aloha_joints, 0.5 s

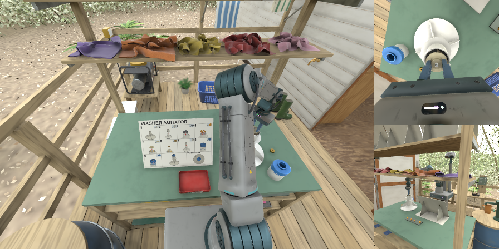R joints -4 44 -49 95 39 59 -3, 530 -264 235, 0 0 -100, 82 57 0, 27. Torso joints 611. Base. Camera 4 145 824, 70 -4 -71, -6 -100 0
[-0.069, 0.777, -0.862, 1.665, 0.675, 1.022, -0.051, 0.24, 0.611, 0.000, 0.000, 0.000]

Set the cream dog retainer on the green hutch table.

[-0.023, 0.752, -0.881, 1.618, 0.647, 1.081, -0.044, 0.15, 0.611, 0.000, 0.000, 0.000]
